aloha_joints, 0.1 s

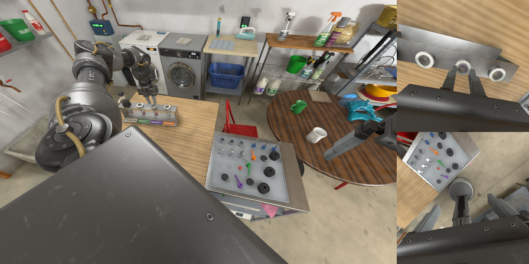R joints 158 15 -126 125 -40 46 -159, 367 -123 1359, 0 0 -100, 0 -100 0, 110. L joints 93 71 -120 57 -67 15 -66, 411 725 1014, 0 0 -100, 58 -82 0, 28. Torso joints 902. Base. Head 42 53. Camera 106 50 1589, 45 40 -80, 66 -75 0
[1.615, 1.246, -2.095, 0.998, -1.166, 0.268, -1.153, 0.26, 2.755, 0.262, -2.193, 2.190, -0.691, 0.796, -2.783, 1.00, 0.902, 0.000, 0.000, 0.000, 0.726, 0.924]

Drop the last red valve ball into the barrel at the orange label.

[1.614, 1.246, -2.095, 0.997, -1.166, 0.268, -1.153, 0.26, 2.755, 0.262, -2.193, 2.190, -0.691, 0.796, -2.784, 1.00, 0.902, 0.000, 0.000, 0.000, 0.726, 0.924]
